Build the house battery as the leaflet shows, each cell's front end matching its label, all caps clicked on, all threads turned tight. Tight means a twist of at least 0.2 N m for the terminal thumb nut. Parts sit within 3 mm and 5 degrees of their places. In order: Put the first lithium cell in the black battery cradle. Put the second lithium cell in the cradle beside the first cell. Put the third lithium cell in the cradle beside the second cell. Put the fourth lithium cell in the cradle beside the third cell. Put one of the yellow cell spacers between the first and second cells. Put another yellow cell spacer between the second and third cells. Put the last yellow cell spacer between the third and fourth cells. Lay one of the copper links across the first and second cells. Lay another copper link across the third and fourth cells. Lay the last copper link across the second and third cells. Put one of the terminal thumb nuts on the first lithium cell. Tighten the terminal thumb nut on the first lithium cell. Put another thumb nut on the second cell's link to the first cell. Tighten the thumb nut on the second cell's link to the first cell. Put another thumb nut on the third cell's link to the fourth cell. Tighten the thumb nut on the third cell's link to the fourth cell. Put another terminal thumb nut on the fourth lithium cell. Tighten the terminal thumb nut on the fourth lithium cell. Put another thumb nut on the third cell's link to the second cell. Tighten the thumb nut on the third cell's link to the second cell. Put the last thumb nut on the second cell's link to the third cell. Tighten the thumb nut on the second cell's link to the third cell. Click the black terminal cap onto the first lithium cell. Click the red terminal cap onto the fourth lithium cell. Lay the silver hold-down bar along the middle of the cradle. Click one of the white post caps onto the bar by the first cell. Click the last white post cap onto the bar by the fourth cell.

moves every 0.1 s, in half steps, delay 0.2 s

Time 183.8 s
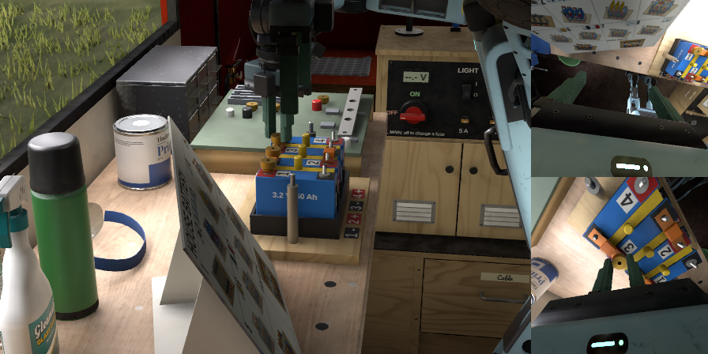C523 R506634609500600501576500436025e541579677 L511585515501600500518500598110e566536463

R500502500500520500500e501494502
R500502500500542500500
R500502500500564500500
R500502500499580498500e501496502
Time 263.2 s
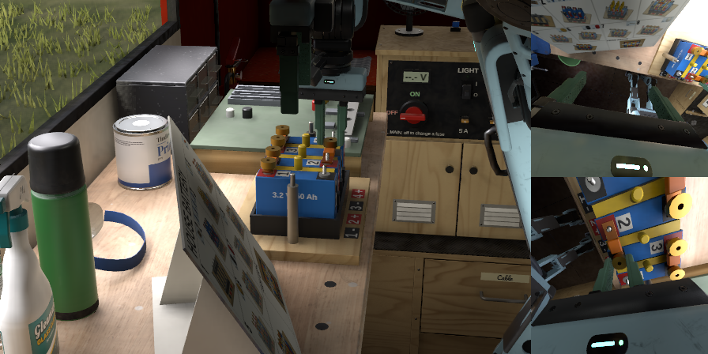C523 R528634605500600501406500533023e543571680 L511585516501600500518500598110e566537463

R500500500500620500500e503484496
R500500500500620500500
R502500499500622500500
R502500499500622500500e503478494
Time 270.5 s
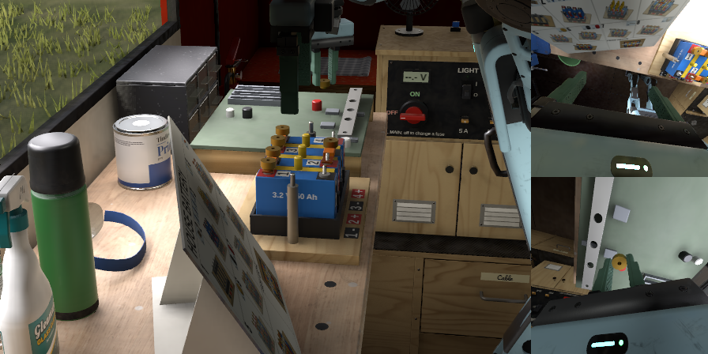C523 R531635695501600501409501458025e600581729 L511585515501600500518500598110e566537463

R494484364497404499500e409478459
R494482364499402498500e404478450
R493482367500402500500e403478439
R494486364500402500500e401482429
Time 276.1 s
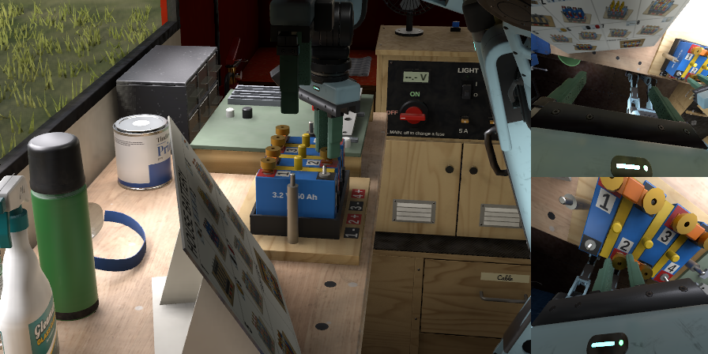C523 R526634592499600501459498591025e541560665 L511585516500600500518500598110e566537463

R502502499500594500500
R502502499500570500500
R502502499500544500510
R502502499499522498508
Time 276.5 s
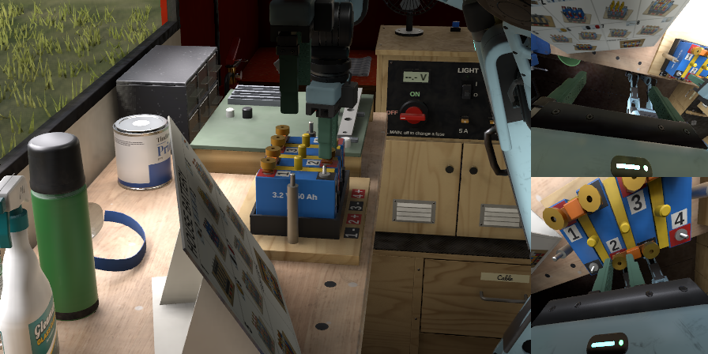C523 R526634592499600502538498593025e542555663 L511585516500600500518500598110e566536463

hold
R498498501500488500500
R498498501500468500500e500500500
R500500500500438500500
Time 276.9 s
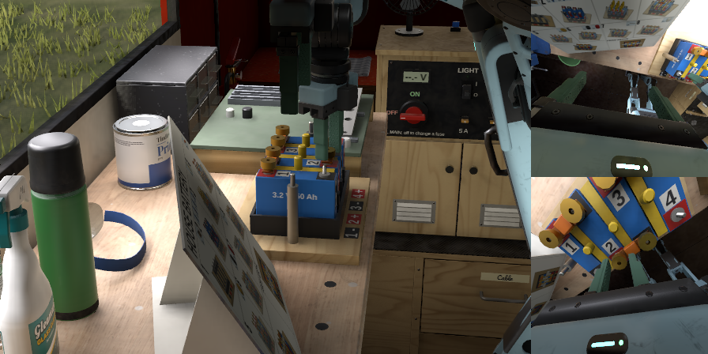C523 R526634592500600502557498582033e542554662 L511585515501600500518500598110e566537463

R499500498500404500500
R500500500500384500500e492526511
R498500501500380500500
R500500500500380500500e494522510
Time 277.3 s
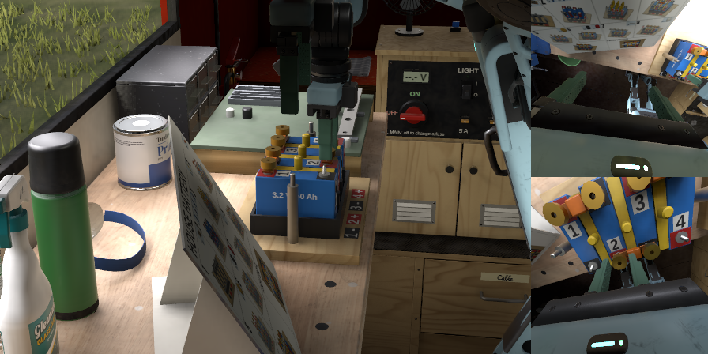C523 R526634592500600502516498599033e542557663 L511585515501600500518500598110e566537463

R500502500499378498500
R500500500500378500500e495522507
R500498500500380500500
R500500500502380499500e496514502
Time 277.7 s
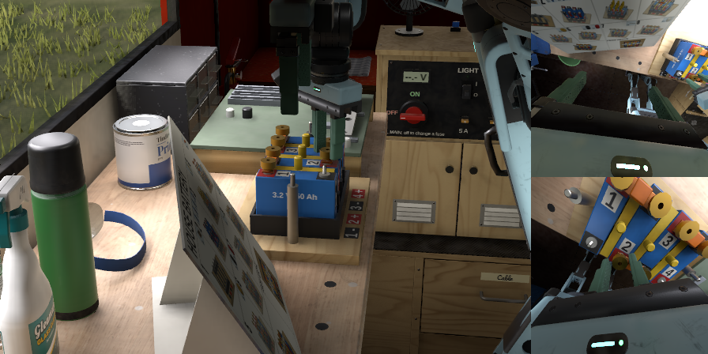C523 R526634592500600501432499574033e540562666 L511585515501600500518500598110e566537463

R500502500500380500500
R500500500500378500500
R500500500500378500500e496516502
R500500500500378500500
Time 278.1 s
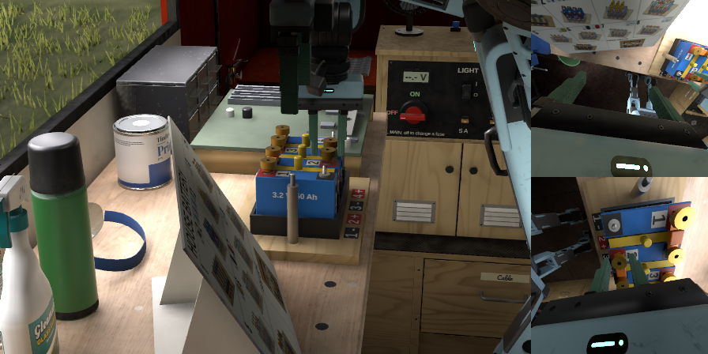C523 R526634592500600501400500494033e539566666 L511585515501600500518500598110e566537463

R500500500500378500500
R500500500500378500500e498514501
R500500500500378500500
R500500500500380500500
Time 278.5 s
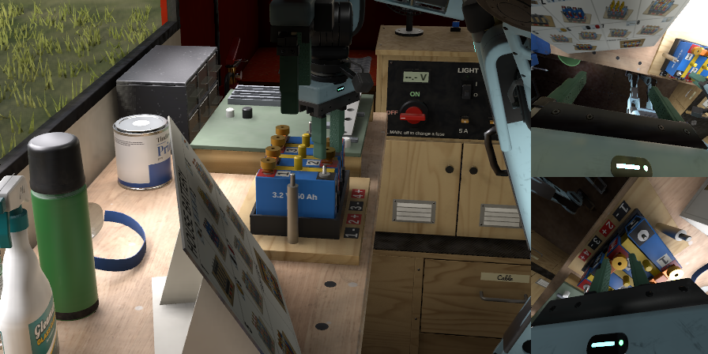C523 R526634592500600501442501418033e538571667 L511585515501600500518500598110e566537463

R500502500500382500500e497512499
R498500501500384500500
R500498500500386500500
R500498500500392500500e498508501
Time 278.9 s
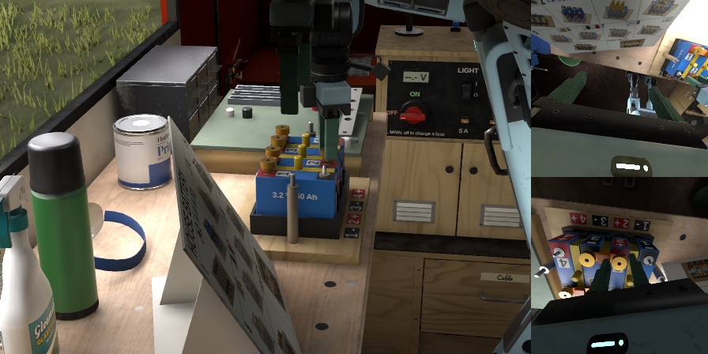C523 R526634592500600501528501404033e538573668 L511585516501600500518500598110e566537463

R500500500500410500500
R500500500500438500467
R500500500500470500500
hold
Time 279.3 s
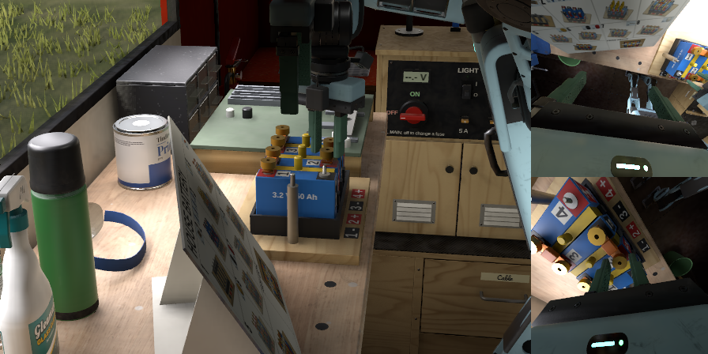C523 R526634592500600501587501450033e538575668 L511585515501600500518500598110e566537463

hold
R500500500500500500500
hold
hold
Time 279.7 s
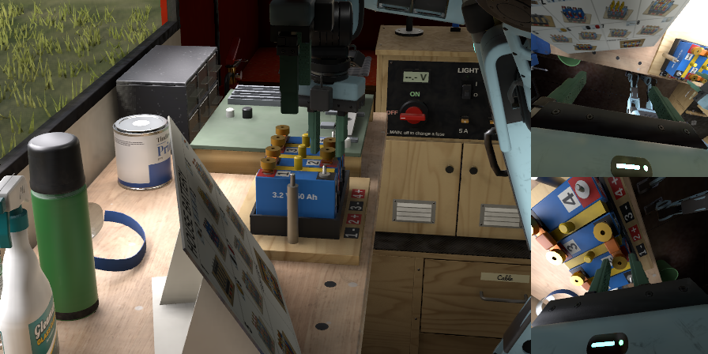C523 R526634592500600501593501462033e538576668 L511585515500600500518500598110e566537463

hold
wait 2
R500500500500536500500
R500500500500572500500e503488501
R500500500500596500500
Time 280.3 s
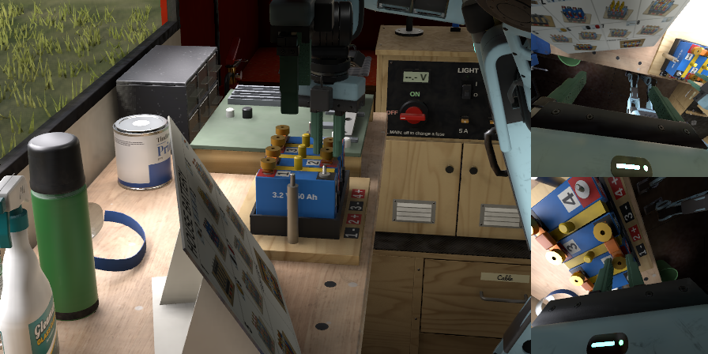C523 R526634592500600501592501460023e538576668 L511585515501600500518500598110e566537463

R500500500500608500500
R500500500500614500500e502488499
R500500500500616500500
R500500500500618500500
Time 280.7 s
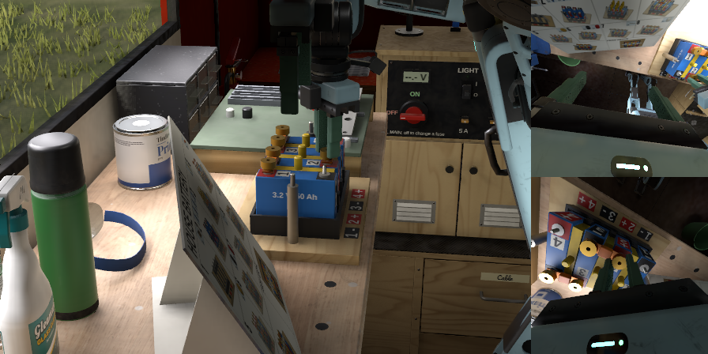C523 R526634592500600501541501409023e538574668 L511585515501600500518500598110e566537463

R500500500500620500500e503482501
R500500500500620500500
R500500500501622502500
R500500500501622502500e503482496
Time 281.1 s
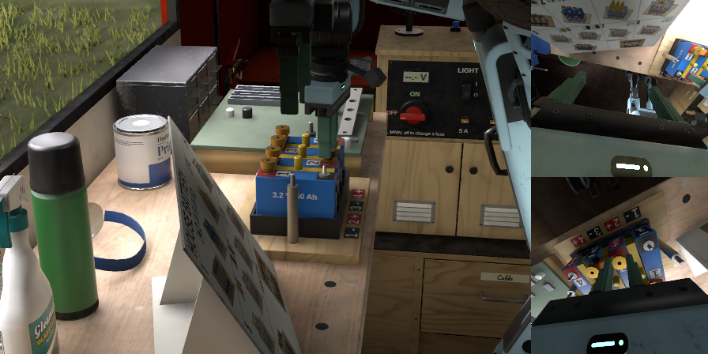C523 R526634592500600501457501410023e538571667 L511585516501600500518500598110e566537463

R500500500500620500500
R500500500500620500500e504480495
R500500500500622500500
R500500500500622500500e504480495
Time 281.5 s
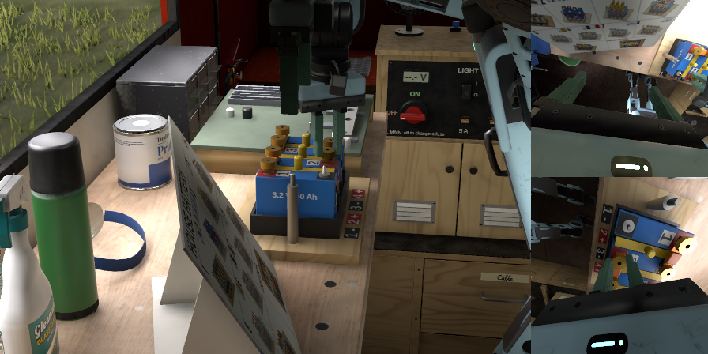C523 R526634592500600501403500477023e539568667 L511585515501600500518500598110e566537463

R500500500500622500500
R500500500500622500500e506474494
R502500499500622500500
R502500499500622500500
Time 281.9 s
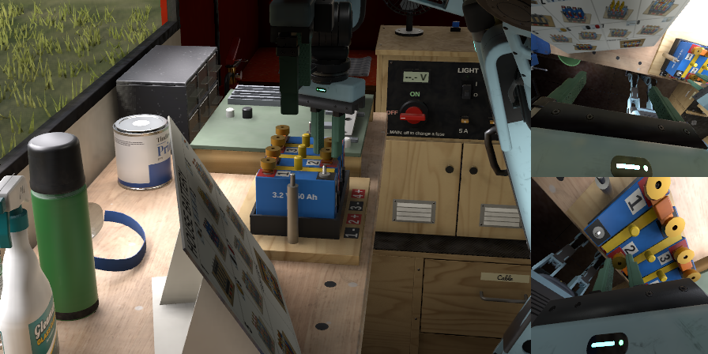C523 R526634592500600501422499562023e540564666 L511585515501600500518500598110e566537463

R502500499500622500500e507476492
R502500499501606502500
R502500499501590502500
R502500499500564500500
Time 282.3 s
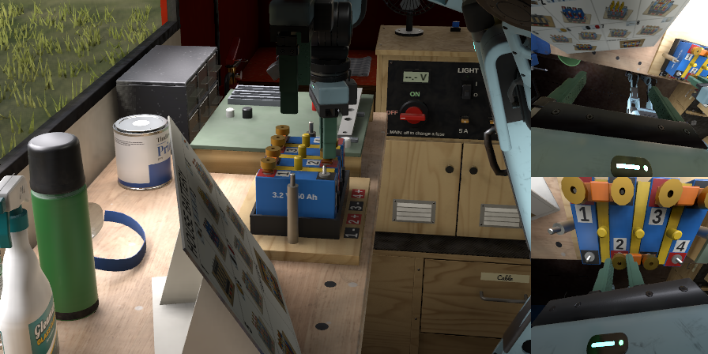C523 R526634592500600501499499600023e541558664 L511585516500600500518500598110e566537463

R502500499500538500510
R502500499500518500500
hold
hold
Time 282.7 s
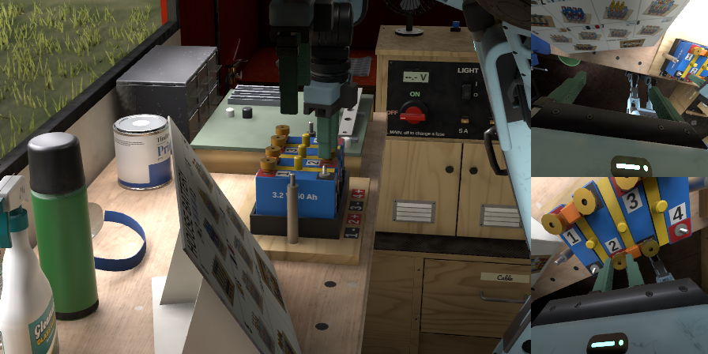C523 R526634592499600502540499592023e542556663 L511585516501600500518500598110e566537463

hold
hold
R498500501500496500500
R498500501500460500500e499504503
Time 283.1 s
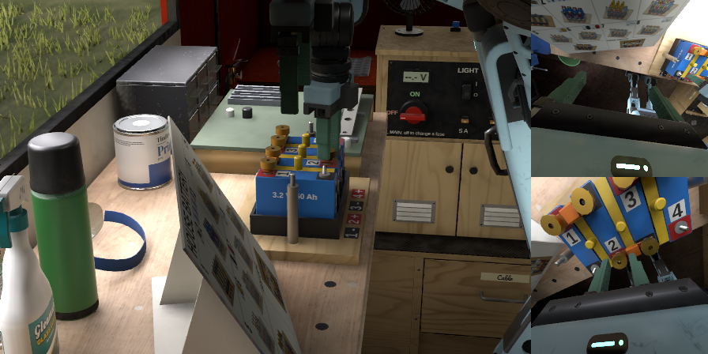C523 R526634592500600502540499591033e542556663 L511585515501600500518500598110e566536463

R500500500500414500500
R500498500500388500500e493522508
R500502500500382500500
R498500501500378500500e493526508
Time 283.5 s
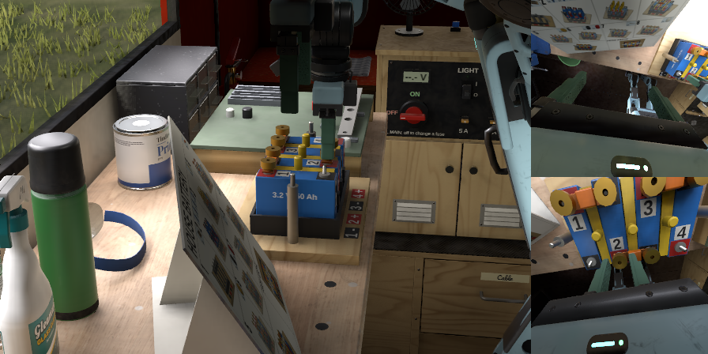C523 R526634592500600501500499600033e542557664 L511585515500600500518500598110e566536463

R500498500500378500500
R500500500500378500500e496518505
R500502500502378499500
R497500499500378500500e496516500
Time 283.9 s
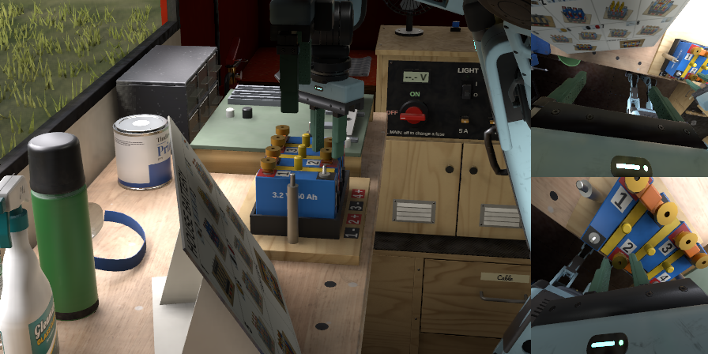C523 R526634592500600501422499563033e540563666 L511585516500600500518500598110e566536463

R500500500500380500500
R501500502500380500500
R500500500500378500500e496518502
R500502500501378502500
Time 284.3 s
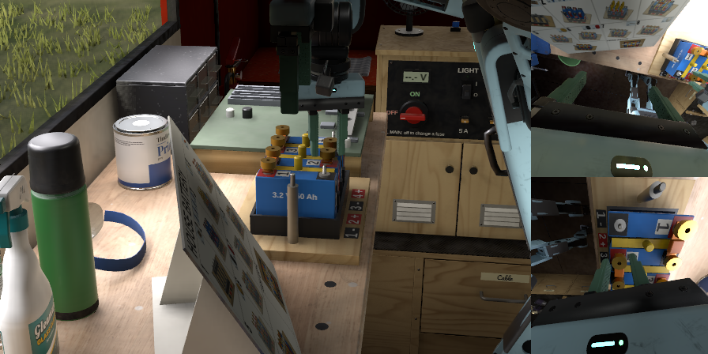C523 R526634592500600501402500478033e539567667 L511585515500600500518500598110e566537463

R500500500501378502500e498512501
R500500500500378500500
R498500501500380500500e498512501
R500502500502382499500
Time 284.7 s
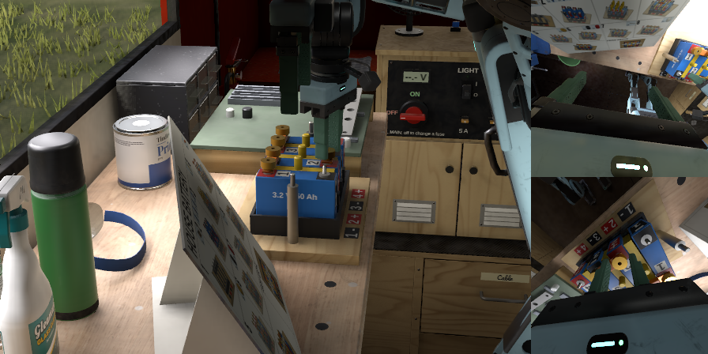C523 R526634592499600501457501410033e539570667 L511585515501600500518500598110e566537463

R500500500500384500500
R500500500500384500500e498510501
R500500500500384500500
R500500500500396500500
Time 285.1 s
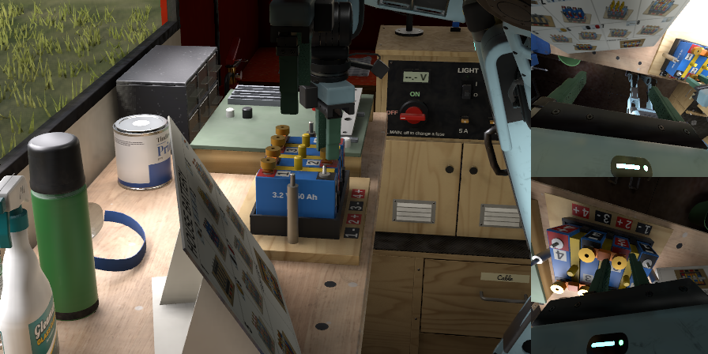C523 R526634592500600501541501409033e538574668 L511585515501600500518500598110e566537463

R500500500500414500467e500506500
R500500500500444500500
R500500500500476500500
R500500500500494500500
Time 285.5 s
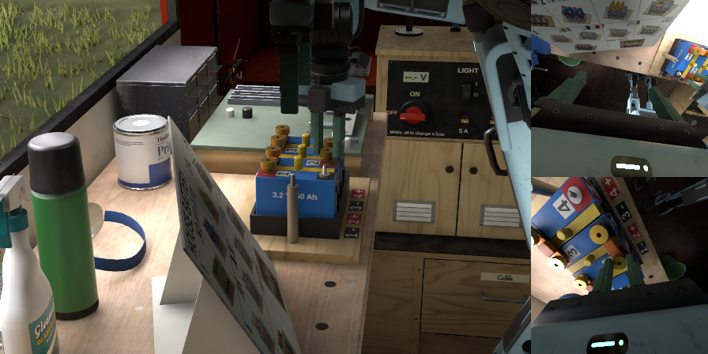C523 R526634592500600501590501457024e538576668 L511585516500600500518500598110e566537463

hold
hold
R500500500500536500500
R500500500500572500500
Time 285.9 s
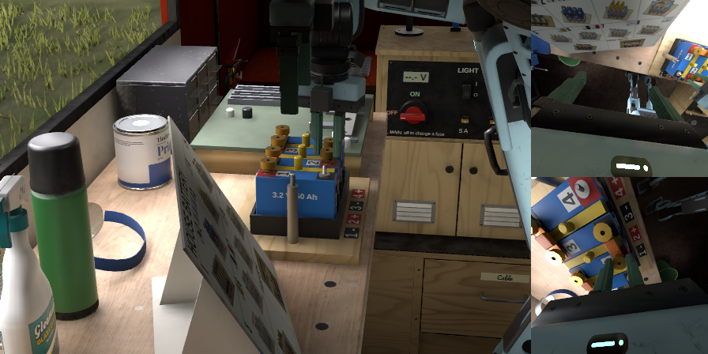C523 R526634592500600501593501463023e538576668 L511585515501600500518500598110e566536463

R500500500500596500500e501486497
R500500500500608500500
R500500500500614500500
R500500500500616500500e502488499
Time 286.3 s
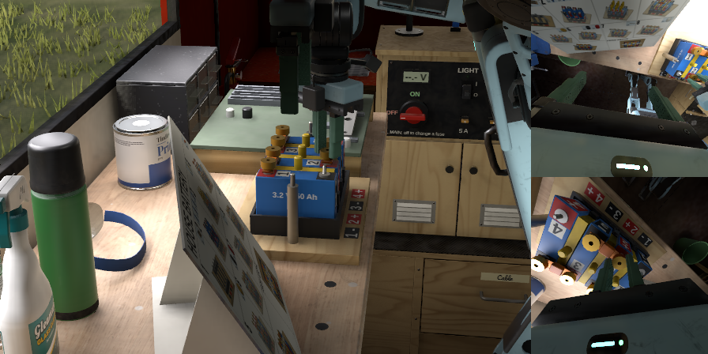C523 R526634592500600501560501420023e538575668 L511585516501600500518500598110e566537463

R500500500500618500500
R500500500500622500500e503482496
R500500500500622500500
R500500500500622500500
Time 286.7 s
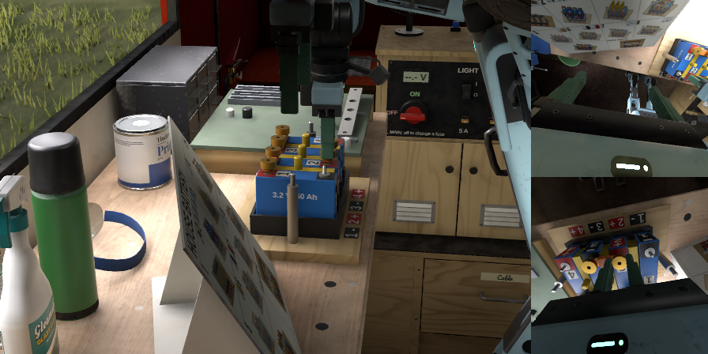C523 R526634592500600501478501402023e538572667 L511585515500600500518500598110e566537463

R500500500500622500500e503484496
R500500500500622500500
R500500500500622500500
R500500500500622500500e504478495
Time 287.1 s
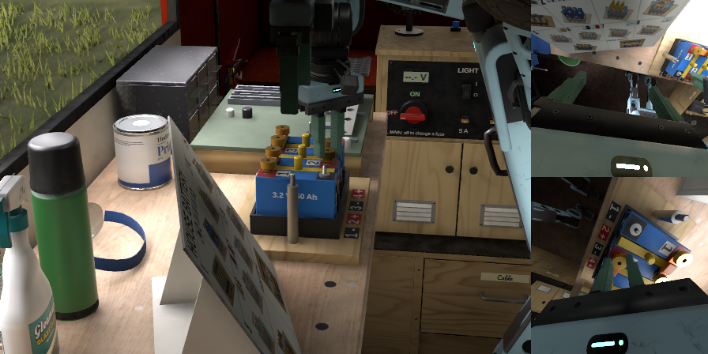C523 R526634592500600501410501457023e539569667 L511585516501600500518500598110e566537463

R500500500500622500500
R500500500500622500500
R500500500500622500500e505478493
R500500500500620500500
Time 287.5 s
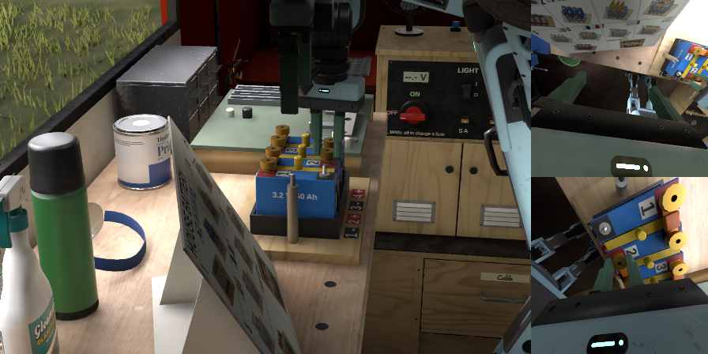C523 R526634592500600501410500544023e540565666 L511585515501600500518500598110e566537463

R502500499500620500500
R502500499500620500500e506476490
R502500499500608500500
R502500499500590500500
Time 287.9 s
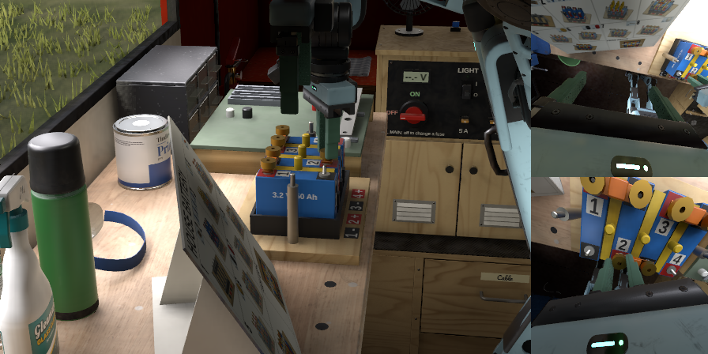C523 R526634592500600501478499597023e541561665 L511585516501600500518500598110e566537463

R502500499500564500500
R502500499500538500510e504486495
R502500499500518500500
hold
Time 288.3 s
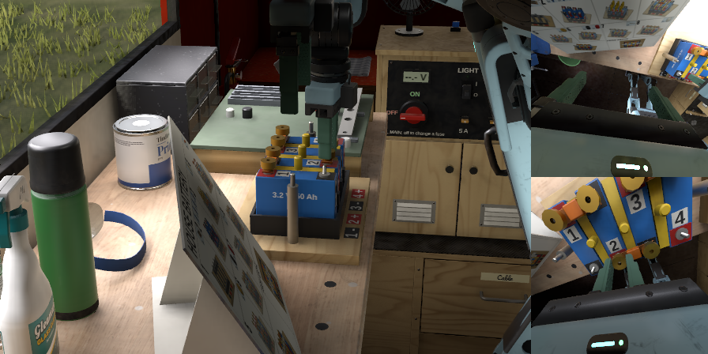C523 R526634592500600501536499593024e542557664 L511585516501600500518500598110e566537463

hold
R498500501500496500500
R498500501500462500500
R500500500500416500500
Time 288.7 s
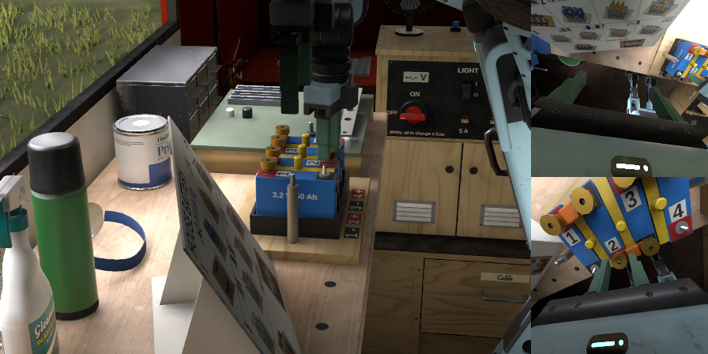C523 R526634592500600501540499592033e542556663 L511585515501600500518500598110e566537463

R500500500500388500500e494520506
R500500500500380500500
R498500501500378500500
R500500500500378500500e494524506
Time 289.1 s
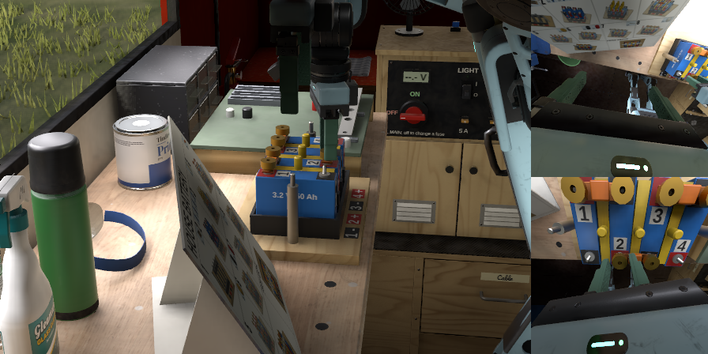C523 R526634592500600501479499598033e541559665 L511585516501600500518500598110e566537463

R498500501501378502500
R500500500501378502500e496518500
R500502500502380499500
R500500500502378499500e496516502
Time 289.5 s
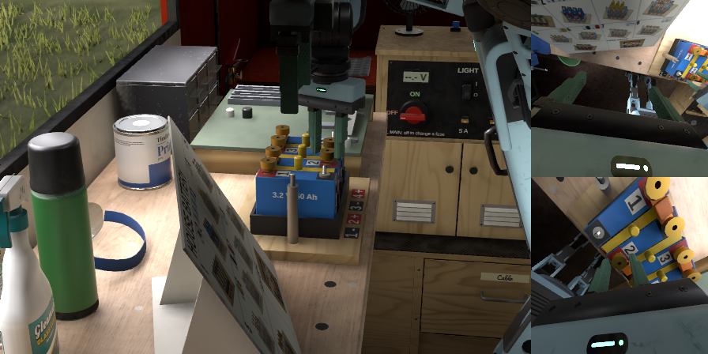C523 R526634592499600501410499544033e540564666 L511585516501600500518500598110e566537463

R500500500500378500500
R500500500500378500500e497514504
R500502500500380500500
R500500500500378500500
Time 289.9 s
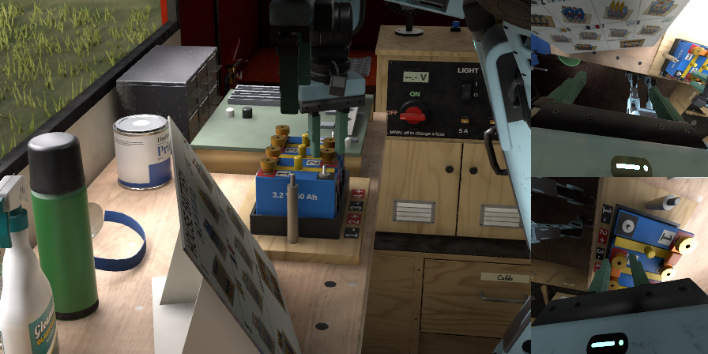C523 R526634592500600501410500457033e539568667 L511585515501600500518500598110e566536463

R500500500500380500500e498512501
R500500500500382500500
R500500500500384500500
R500502500500386500500e498512501
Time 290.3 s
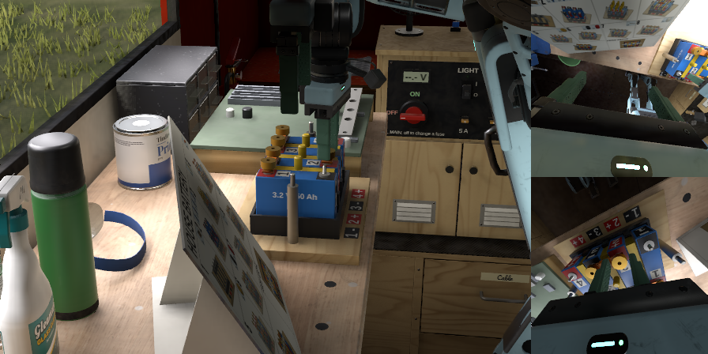C523 R526634592500600501477501403033e538572667 L511585516500600500518500598110e566537463

R500500500500384500500
R500500500500384500500
R500500500500394500500e498508501
R500500500500412500500
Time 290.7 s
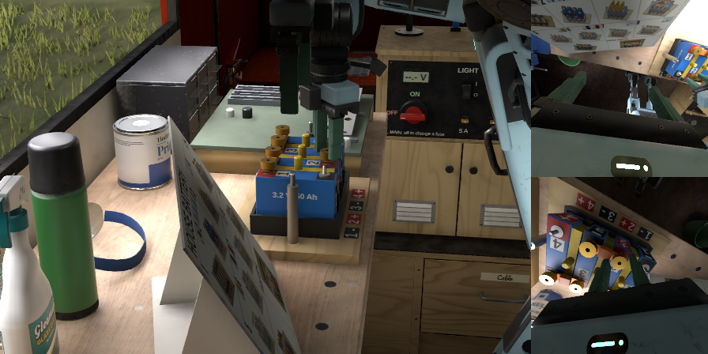C523 R526634592500600501558501419033e538574668 L511585515501600500518500598110e566536463

R500500500500440500467
R500500500500474500500
R500500500500494500500
hold
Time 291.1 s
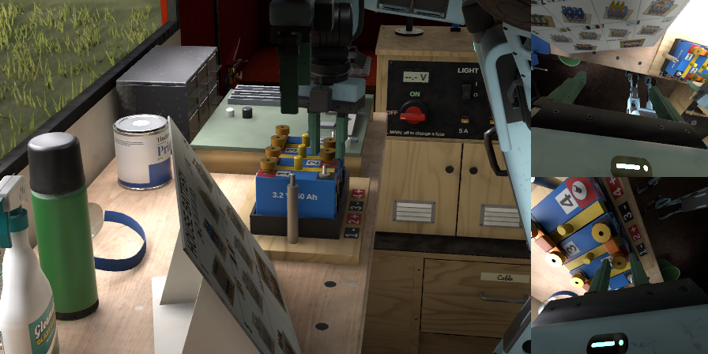C523 R526634592500600501592501462026e538576668 L511585515500600500518500598110e566537463

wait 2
R500500500500520500500
R500500500500544500500
R500500500500568500500e502488499
R500500500500586500500
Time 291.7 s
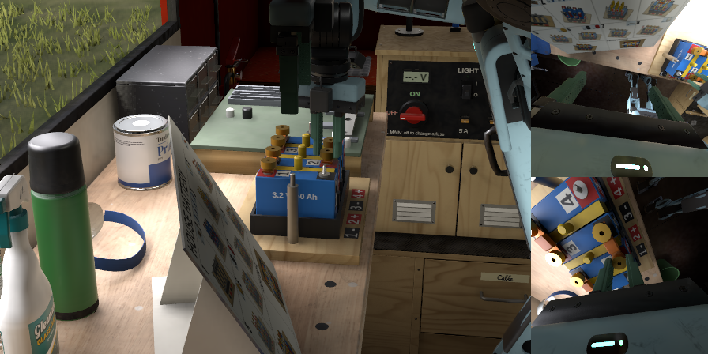C523 R526634592500600501590501457023e538576668 L511585515501600500518500598110e566537463

R500500500500600500500
R500500500500610500500e502488499
R500500500500614500500
R500500500500616500500
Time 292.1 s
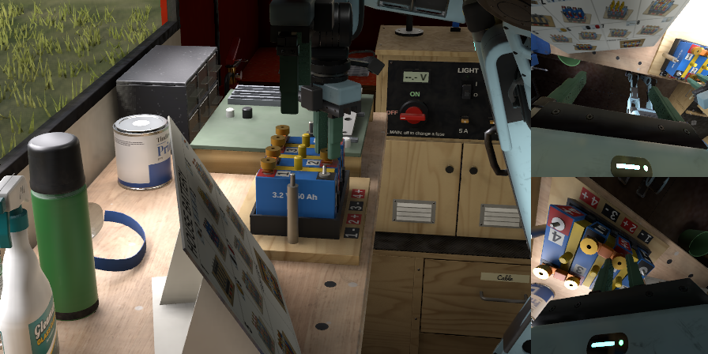C523 R526634592500600501550501413023e538575668 L511585515501600500518500598110e566537463

R500500500500618500500e502484499
R500500500500620500500
R500500500500622500500
R500500500500622500500e504482498
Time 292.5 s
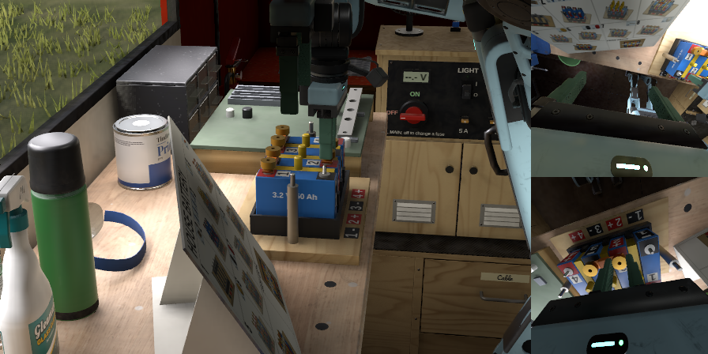C523 R526635592500600501467501405023e538572667 L511585516501600500518500598110e566537463

R500500500500622500500
R500500500500622500500
R500500500500622500500e504478495
R500500500500620500500
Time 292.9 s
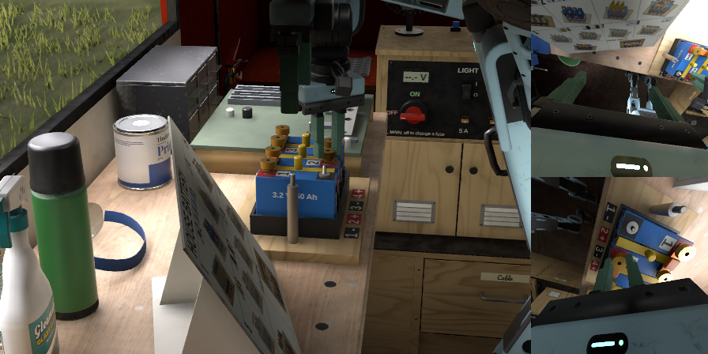C523 R526635592500600501406500467023e539568667 L511585516500600500518500598110e566537463

R500500500500620500500
R500500500500622500500e504480495
R500500500500620500500
R500500500500620500500
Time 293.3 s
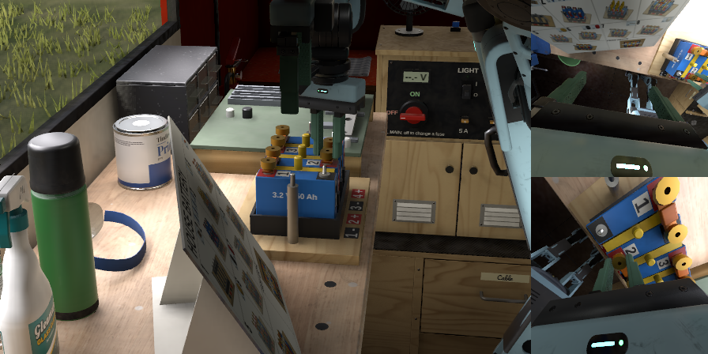C523 R526635592500600501415499553023e540565666 L511585515501600500518500598110e566537463

R500500500500622500500e507474492
R500500500500620500500
R500500500500604500500
R500500500500582500500
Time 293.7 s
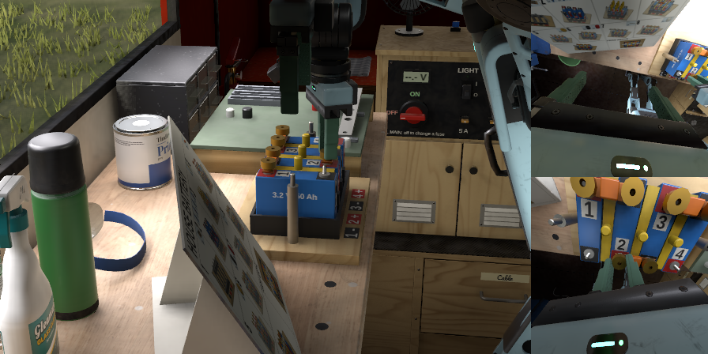C523 R526635592500600501488499599023e541560665 L511585516501600500518500598110e566537463

R502500499500560500500e505482488
R502500499500544500500
R500500500500526500500
hold
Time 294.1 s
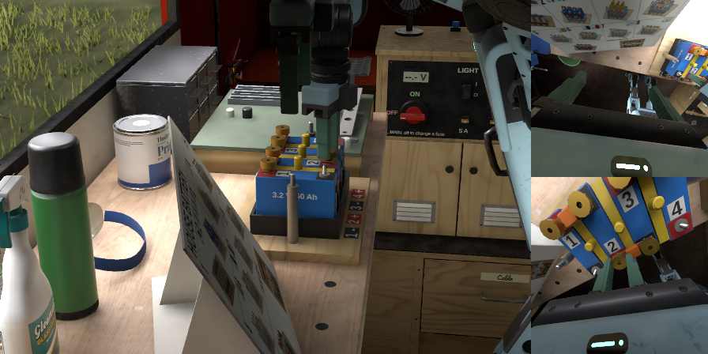C523 R526635592500600501548499588023e542556664 L511585516501600500518500598110e566537463

hold
R500500500500504500510
hold
hold
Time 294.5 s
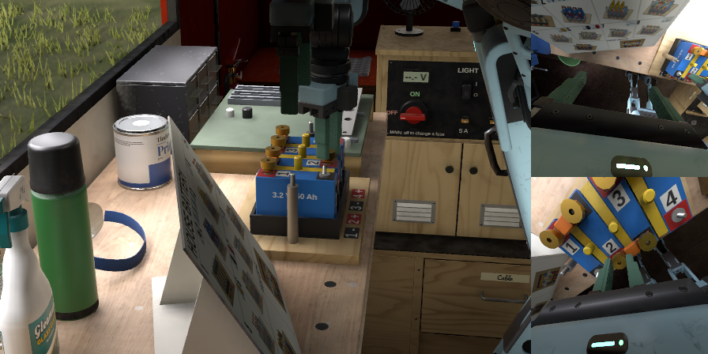C523 R526635592500600501557499582024e542555663 L511585515501600500518500598110e566537463

R500490500
R500476500
R495460512500498500500
R490450528
